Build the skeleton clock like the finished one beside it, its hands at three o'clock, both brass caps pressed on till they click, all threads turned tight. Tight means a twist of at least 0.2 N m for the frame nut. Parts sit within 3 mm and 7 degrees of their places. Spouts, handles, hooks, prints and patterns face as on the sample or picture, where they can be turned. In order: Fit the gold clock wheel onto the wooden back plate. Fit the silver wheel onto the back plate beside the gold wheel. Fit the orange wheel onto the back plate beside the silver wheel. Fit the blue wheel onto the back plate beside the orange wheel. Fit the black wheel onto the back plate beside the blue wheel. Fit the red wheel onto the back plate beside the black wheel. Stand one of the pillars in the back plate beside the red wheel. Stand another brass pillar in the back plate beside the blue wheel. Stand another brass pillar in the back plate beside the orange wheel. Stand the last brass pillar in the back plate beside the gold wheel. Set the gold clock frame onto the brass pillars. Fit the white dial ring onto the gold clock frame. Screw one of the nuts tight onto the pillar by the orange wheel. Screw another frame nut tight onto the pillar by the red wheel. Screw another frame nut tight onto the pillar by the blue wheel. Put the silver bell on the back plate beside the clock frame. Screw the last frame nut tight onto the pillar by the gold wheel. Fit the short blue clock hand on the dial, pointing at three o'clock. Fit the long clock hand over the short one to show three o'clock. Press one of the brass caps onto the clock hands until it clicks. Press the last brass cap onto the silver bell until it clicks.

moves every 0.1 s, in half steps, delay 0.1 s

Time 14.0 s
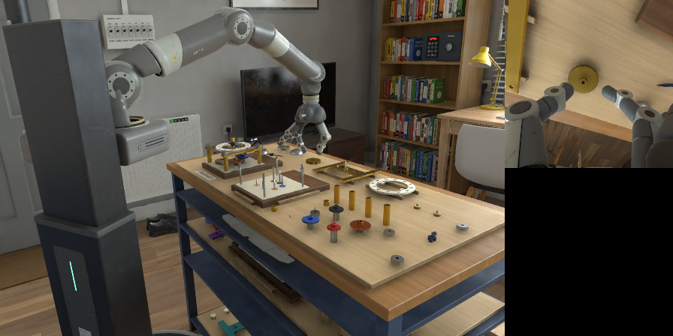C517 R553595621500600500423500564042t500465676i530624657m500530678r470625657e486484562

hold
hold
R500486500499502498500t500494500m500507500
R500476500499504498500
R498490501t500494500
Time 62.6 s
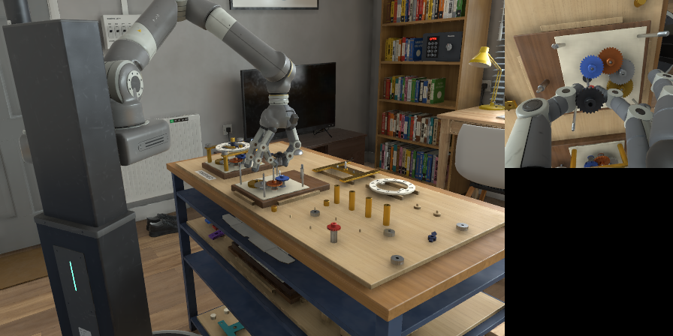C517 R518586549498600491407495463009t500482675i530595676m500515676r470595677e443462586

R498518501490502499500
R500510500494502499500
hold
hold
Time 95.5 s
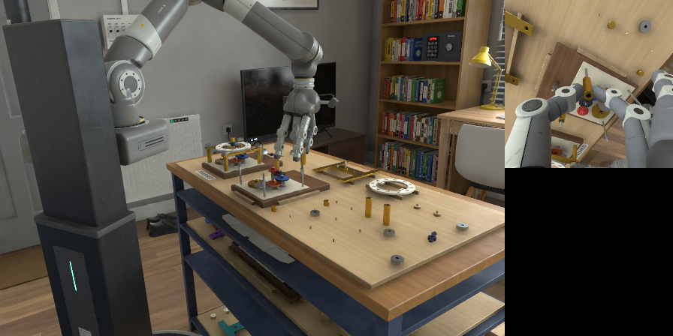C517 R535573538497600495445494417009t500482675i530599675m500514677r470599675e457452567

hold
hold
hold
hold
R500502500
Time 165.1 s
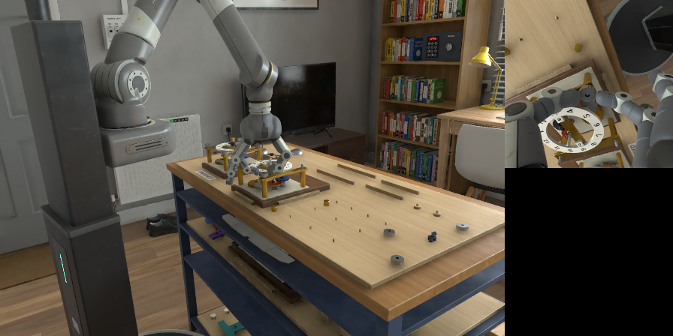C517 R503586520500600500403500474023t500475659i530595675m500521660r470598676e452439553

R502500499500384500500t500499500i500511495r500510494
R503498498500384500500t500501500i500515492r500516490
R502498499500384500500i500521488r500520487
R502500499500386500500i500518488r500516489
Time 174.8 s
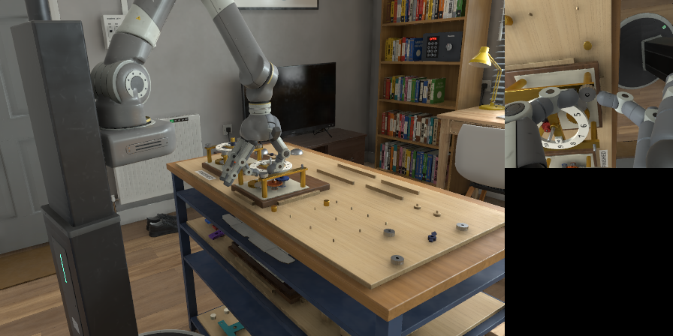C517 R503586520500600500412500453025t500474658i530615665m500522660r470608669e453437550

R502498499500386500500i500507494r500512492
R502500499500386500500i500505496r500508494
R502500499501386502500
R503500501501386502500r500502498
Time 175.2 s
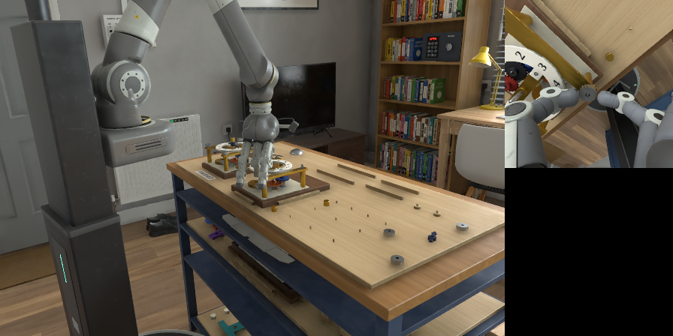C517 R504586520500600499481500402025t500475658i530623658m500522660r470622659e454433539

R503500501502386499500i500500499
R501500502502386499500r500501499
R500498500500384500500i500501499
R500500500500386500500
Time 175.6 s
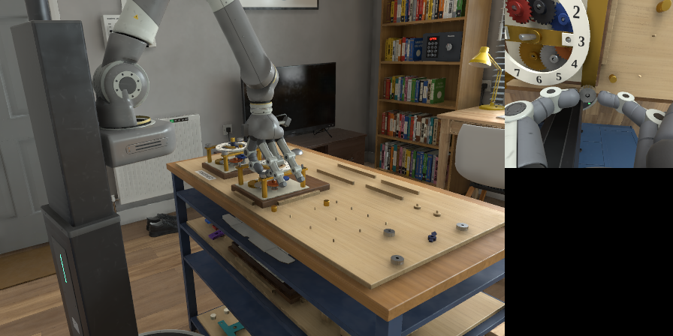C517 R504586520500600500564500423024t500475658i530623658m500522660r470624657e456431529

R501500502500394500500
R500500500500434500500
R500500500501478502500
hold
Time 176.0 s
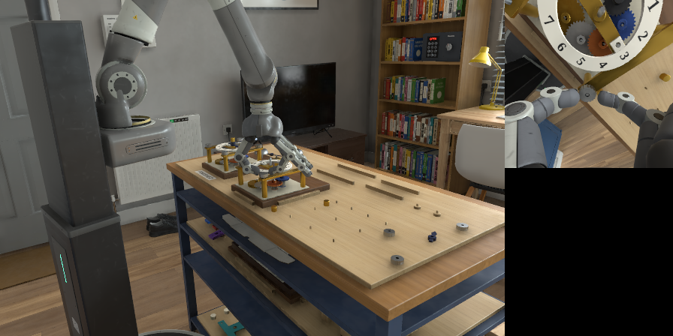C517 R505586520500600500599500486024t500475658i530625657m500522660r470624657e456430523

R500500500500502500500
hold
Rt500504500m500495500
R500500500500502500500t500505500
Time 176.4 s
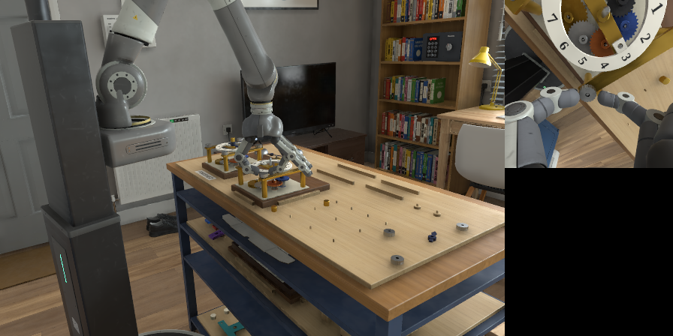C517 R504586520500600500599500487024t500475658i530625657m500522660r470624657e456431523

R500500500500506500500t500505500m500495500
R500500500500518500500t500499500m500498500
R500500500500536500500t500502498i500497502m500495497r500498502
R500502500500570500500i500496504m500495497r500496503
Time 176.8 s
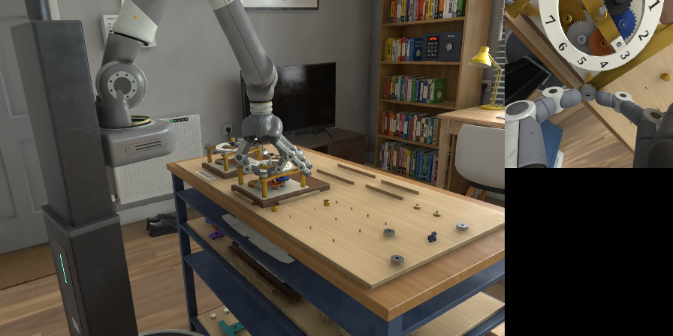C517 R504586520500600500598500480018t500477659i530625657m500519661r470624657e456430524

R499502498500600500500t500504498i500495505m500495498r500495504
R497500499500612500500i500495504m500495498r500495504
R497500499500614500500t500504498i500497502m500494498r500496504
R497500499500612500500t500505498m500493497r500495504
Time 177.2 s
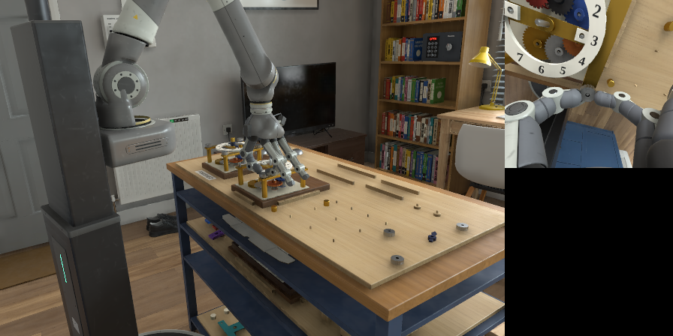C517 R504586520500600500555500416017t500478658i530617663m500517660r470619661e455432531

R497500499498612501500i500503498m500492496
R498500501498614501500t500506497m500491496r500499501
R498502501500614500500t500507497i500504497m500490496r500498501e495510538
R498502501500614500500t500507496i500502498m500489495
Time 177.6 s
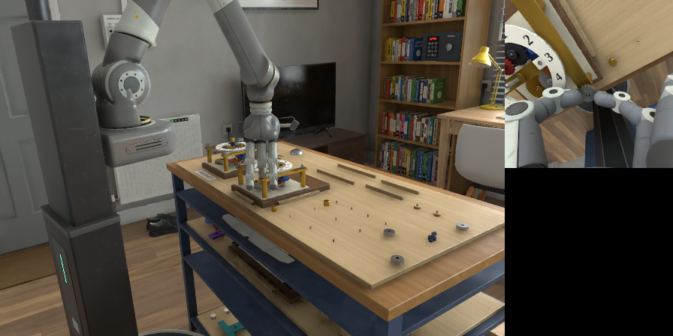C517 R504586520500600500482500402016t500478658i530615665m500517660r470615665e454433538

R498500501500612500500t500508496r500499501
R498502501498612501500i500499500m500488494r500497502
R498502501498614501500i500496503m500487494r500496502
R499502503500614500500t500509495i500494504m500486493r500499501
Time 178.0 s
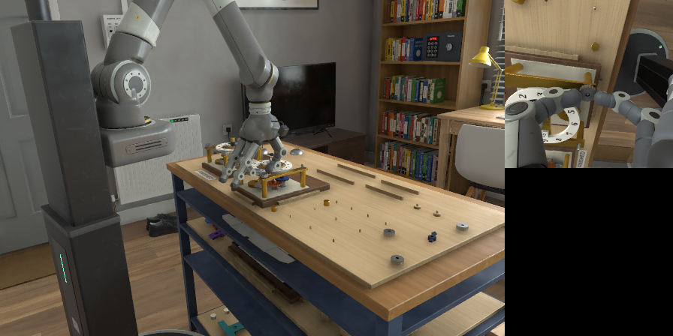C517 R504586520500600500413500451016t500478658i530617664m500517660r470614666e453437549

R499502503500612500500t500510495i500493505r500497501
R499502503500612500500e495538564
R499502503498606501500t500511494i500495503m500484492r500498501
R501502502500564500500m500484491r500497502
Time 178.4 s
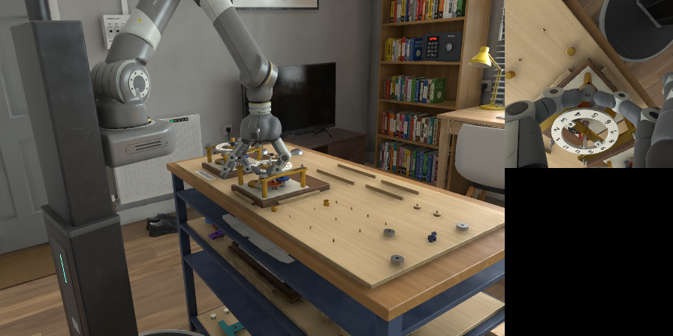C517 R504586521500600500406500535016t500478658i530610668m500517660r470609669e451444563

R500502500500520500500
Rt500512493i500498501m500482490r500496503
Ri500497501r500497502
Rt500510495i500498501m500485493r500498501
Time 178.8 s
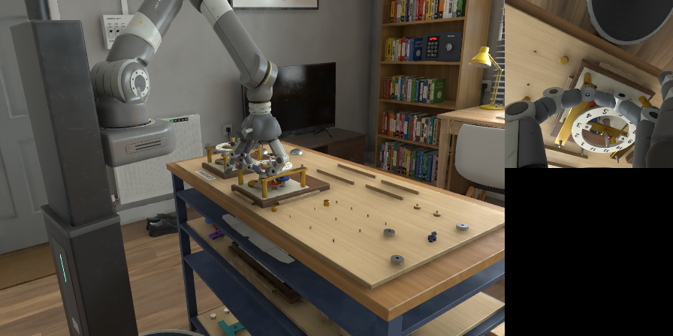C517 R504586521500600500421500561016t500478658i530606670m500517660r470607670e451448568

R500502500500488500500t500503499i500501500m500495498r500500499
R500502500500470500500t500499500i500502499m500501500r500502499
R499502498501434502500t500498500m500502500
R499502498501398502500t500496500m500504500e510460435
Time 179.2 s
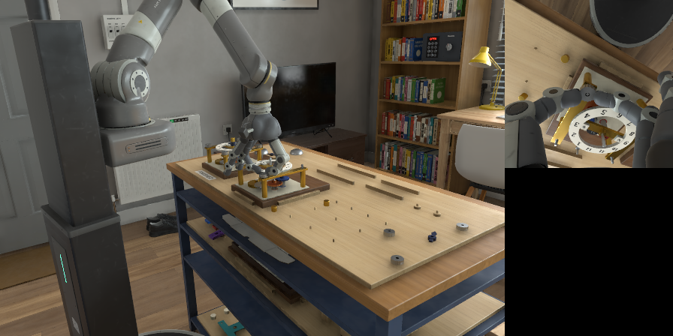C517 R504586521500600500415500553016t500478659i530606671m500517660r470605671e451447566

R499500498500384500500t500496500m500504500
R499500498500384500500m500503500
R500500500500384500500t500499500i500506497m500503500r500505497
R502500499500384500500t500501500i500511493m500502500r500511492
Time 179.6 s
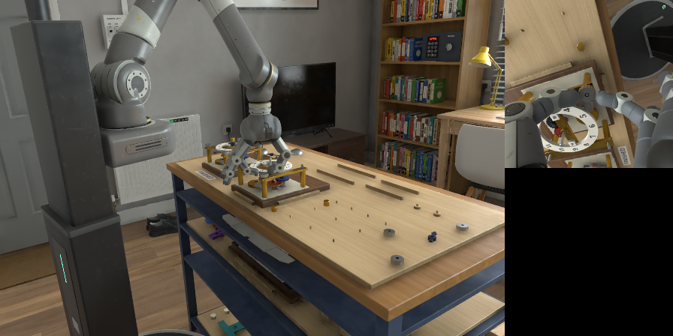C517 R503586520500600500404500474024t500474658i530606670m500521660r470607670e453439553

R501498497500386500500i500513491m500501500r500512491
R502498499500386500500i500511491r500511491
R502500499500384500500i500508493r500508493
R502500499500384500500i500505495
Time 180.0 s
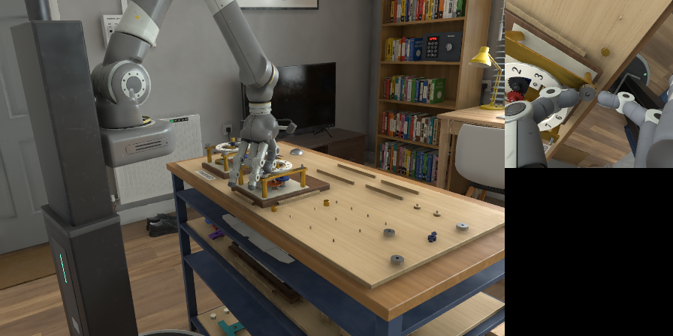C517 R504586520500600500460500408025t500475658i530619662m500523660r470619662e454434541

R502500499501386502500i500503497r500503497
R503500501501386502500
R501500502502386499500
R501498502502386499500i500501500
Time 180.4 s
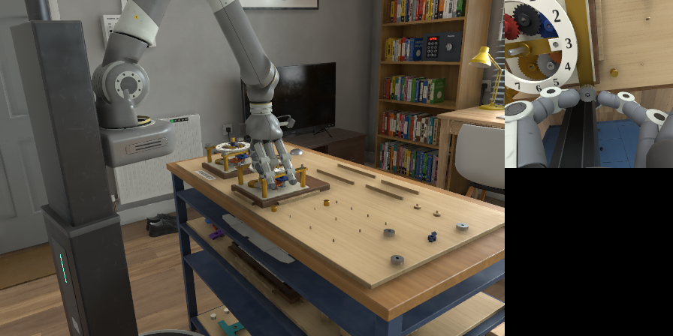C517 R504586520500600500546500411025t500475658i530624657m500523660r470624657e455432532

R500500500500386500500
R501500502500394500500
R501500502500434500500
hold
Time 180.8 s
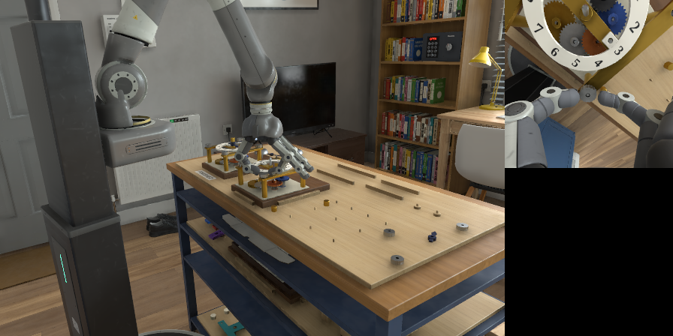C517 R505586520500600500597500477025t500475658i530625657m500523660r470624657e456431524

hold
hold
Rt500505500m500495500
R499500498501506502500
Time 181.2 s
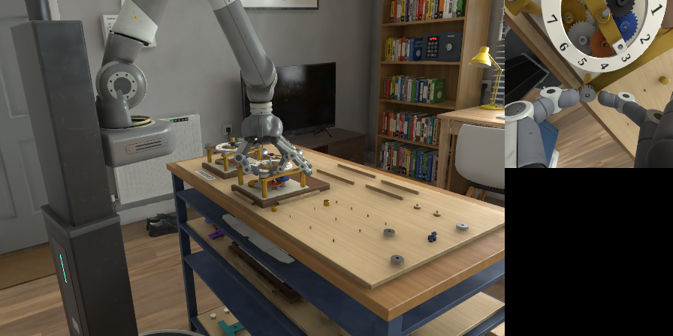C517 R505586520500600500599500487025t500475658i530625657m500523660r470624657e456431523

R499500498501520502500m500495500
R502500499500536500500t500499499m500499499
R500500500498568501500t500502497i500499501m500495497r500499502
R500502500498600501500t500502498i500497502r500498502
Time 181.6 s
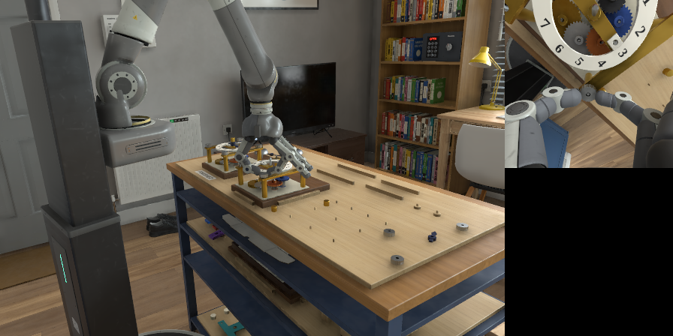C517 R504586520500600500596500472018t500477659i530625657m500519660r470624657e456431524

R500500500500612500500t500503498i500497503m500495498r500496504
R497500499499614498500t500504499i500497503m500495498r500493506
R497500499499614498500i500494505m500494498r500493506
R497500499500612500500t500505498i500496503m500493497
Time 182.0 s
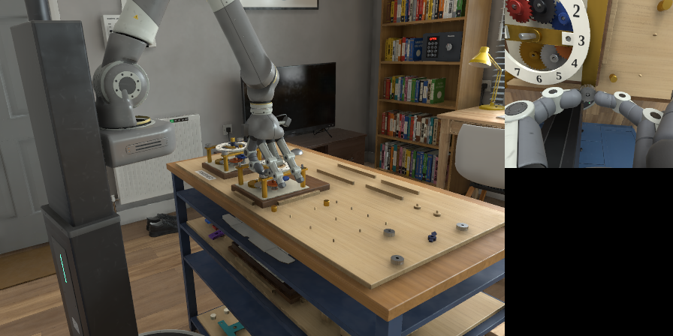C517 R504586520500600500546500411017t500477658i530622659m500518659r470621660e455432531

R497502499500612500500t500506498m500492497
R497502499498614501500t500506497m500491496r500498501
R498502501498614501500t500507497i500503497m500490495
R498502501498614501500t500508497m500489495r500498501e496516547
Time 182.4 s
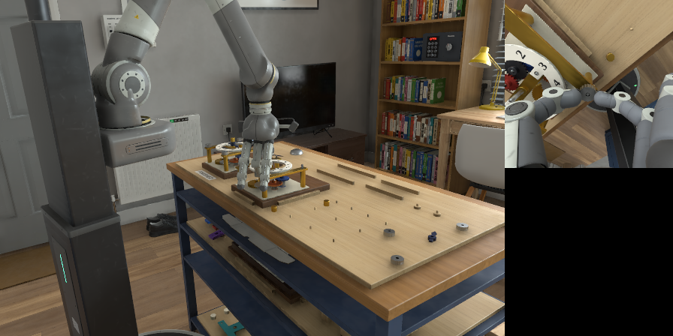C517 R504586520500600500451500413017t500478658i530613666m500518660r470615665e454435543

R498502501500614500500t500508496i500504497m500488494r500496503
R498502501500612500500
R498502501498612501500t500509496i500504497m500486493r500496503
R498502501498614501500
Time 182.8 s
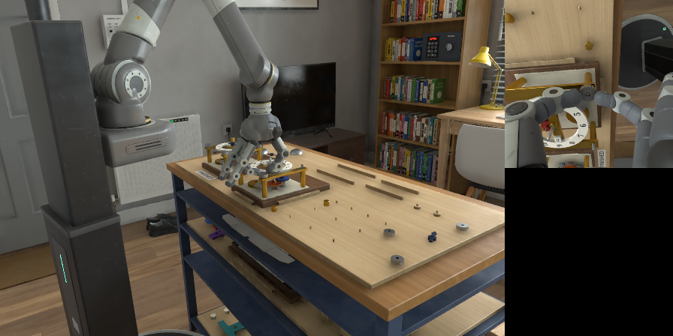C517 R504586520500600500404500471016t500478658i530614666m500518660r470612667e453438551

R498502501500614500500t500510495i500501499m500485492r500498501
R498502501500606500500
R498502501500566500500t500511494i500500499m500484491r500497501
Ri500501499m500483490r500497502
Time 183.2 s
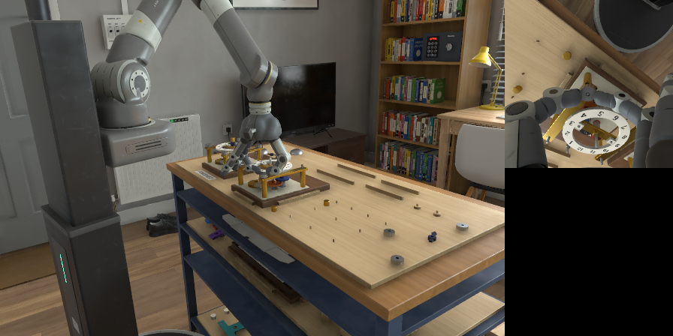C517 R504586521500600500415500553016t500478658i530613667m500517660r470609669e451447566

hold
Rt500512494i500503498m500482490r500497502
Rt500509495i500503498m500486492r500498501
R498502501501488502500t500503499i500501499m500495498r500500499
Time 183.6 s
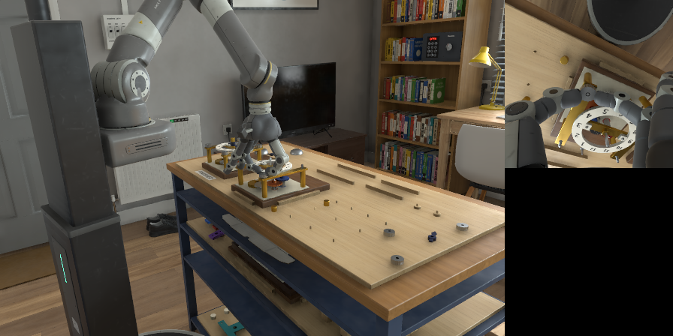C517 R504586521500600500421500561016t500478658i530610669m500517660r470606671e451448568

R497502499501470502500t500499500i500499501m500501500r500502499
R497502499500434500500t500498500m500502500e507470458
R499502498500400500500t500496500i500498501m500504500
R499500498500386500500i500499500m500504500
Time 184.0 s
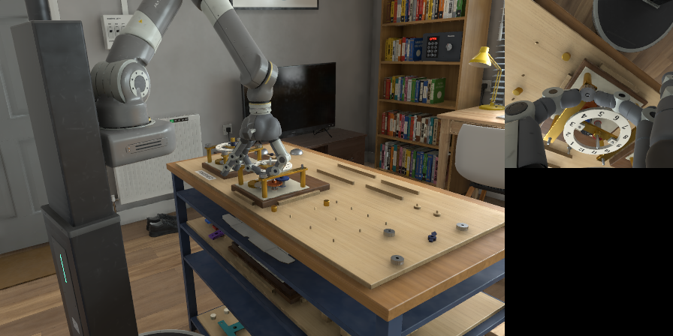C517 R504586521500600500408500539018t500477658i530611668m500518660r470607670e452445563

R500500500500382500500t500497500i500499500
R502500499500384500500t500499500i500506496m500502500r500505497
R502500496500384500500t500501500i500511493r500511492
R501500497500384500500i500512491r500513490
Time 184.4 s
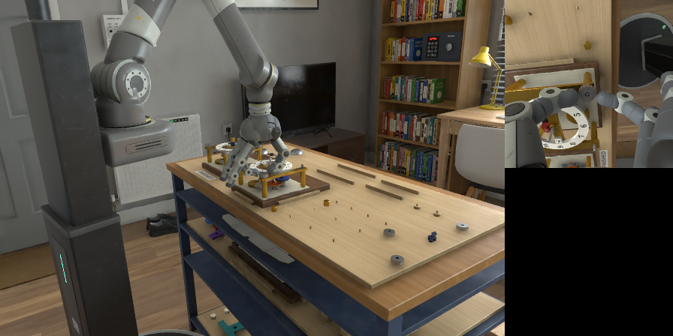C517 R504586520500600500417500444025t500474658i530612667m500522660r470609669e454436547

R500498500501384502500i500509493r500512491
R503498501501386502500r500508494
R504500500500386500500i500505496r500505496
R502500499502386499500i500503497
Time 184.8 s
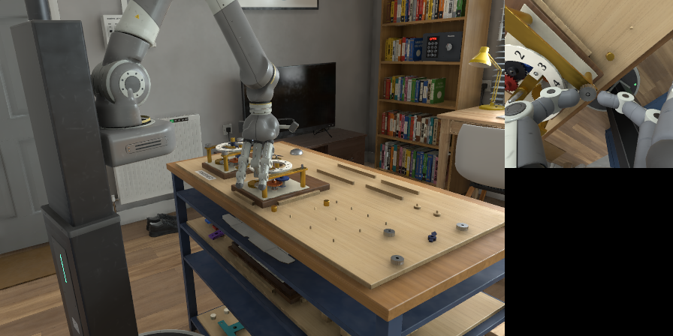C517 R504586520499600500492500400024t500475658i530622659m500522660r470624658e455433536

R500500500502386499500
R500500500500384500500i500502498
R501500502500384500500r500501499
R501500502501386502500i500504496
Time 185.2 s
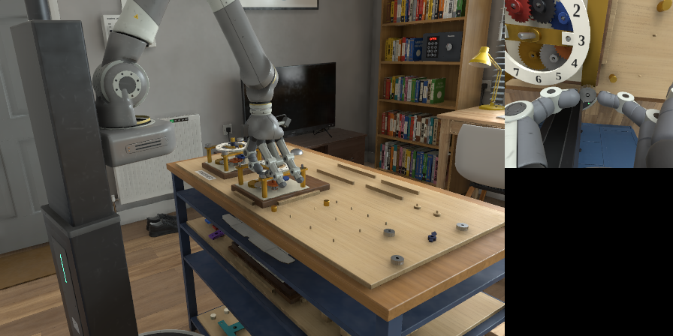C517 R504586520500600500573500431024t500475658i530622660m500522660r470624658e456431528

R500500500501394502500
R500498500500436500500r500502498
R501498502500478500500i500504496
hold
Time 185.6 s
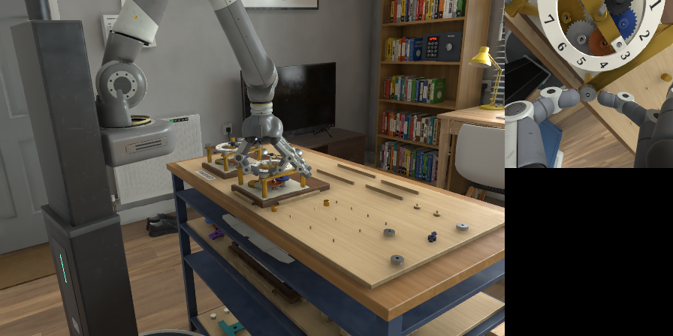C517 R504586520500600500599500487024t500475658i530622660m500522660r470623658e457430523

hold
R501500497500504500500t500504500i500503497m500496500r500502498
R499500498500508500500t500505500m500495500
R499500498500518500500t500505500m500495500
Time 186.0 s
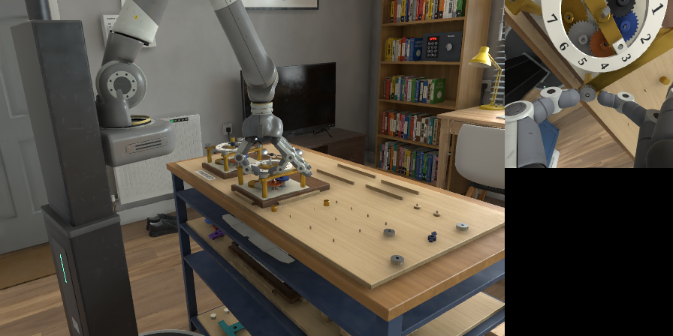C517 R505586520500600500599500486021t500476658i530621660m500521660r470623659e457431523

R500500500500536500500t500499500m500495500
R500502500500566500500t500505496i500502498m500491495r500501499
R500502500500588500500t500511493i500499501m500482489r500497502
R500502500500574500500t500517490i500495504m500475484r500494505
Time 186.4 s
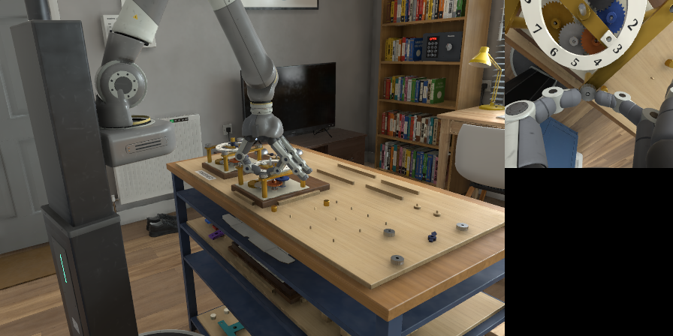C517 R504586520500600500591500458017t500477658i530621661m500518660r470622659e456431526

R500500500500550500500i500493506r500492506
R500500500500538500500t500518490i500492506m500474484r500494505
R500500500499534498500i500493505r500495503
R500502500499534498500i500495503m500474483r500498501
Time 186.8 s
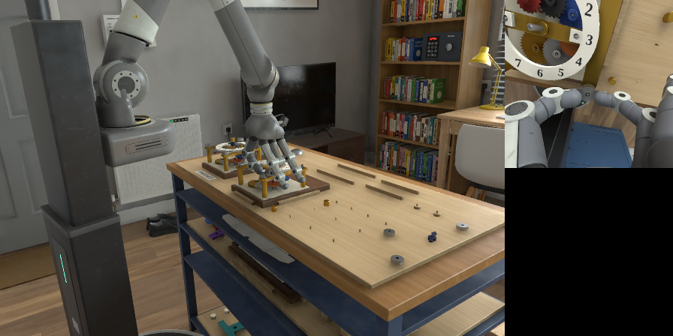C517 R504586520500600501560501420017t500478658i530612668m500518660r470610669e456431530

R500502500500534500500
R500502500498536501500i500501499r500494503
R500502500498536501500
R500502500500534500500r500494504
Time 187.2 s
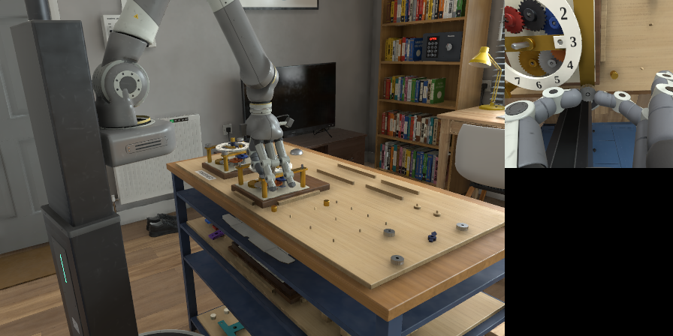C517 R504586520500600500540500408017t500478658i530603673m500518660r470608670e456432532

R500502500500534500500r500493503
R500502500500536500500
R500502500500540500500r500498501
R500502500500566500500r500496502
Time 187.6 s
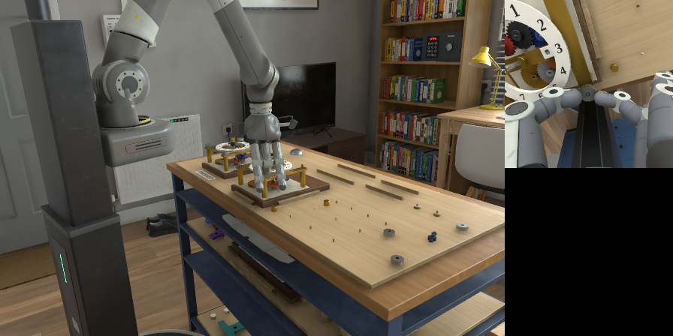C517 R504586520500600500513500401017t500478658i530603673m500518660r470598675e455432535

R500502500498590501500
R500502500498584501500r500497501e496510531
R499502498500568500500r500498500
R499502498500562500500
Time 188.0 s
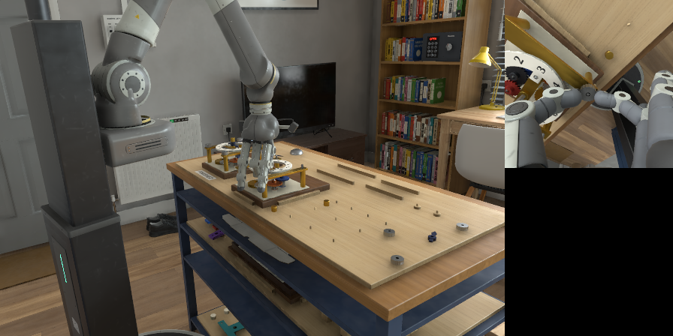C517 R504586520500600500458500409017t500478658i530603673m500518660r470595676e455434540

R499502498498560501500
R499502498498560501500
R499502498498560501500
R499502498500560500500
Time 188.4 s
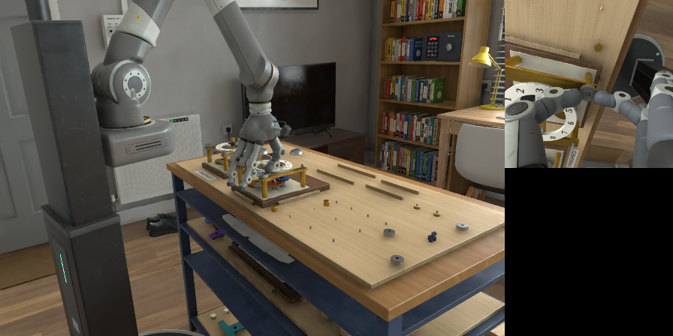C517 R504586520500600500421500439017t500478658i530603673m500518661r470594676e454436546

R499502498500558500500
R499502498498560501500
R499502498498560501500
R499502498498560501500
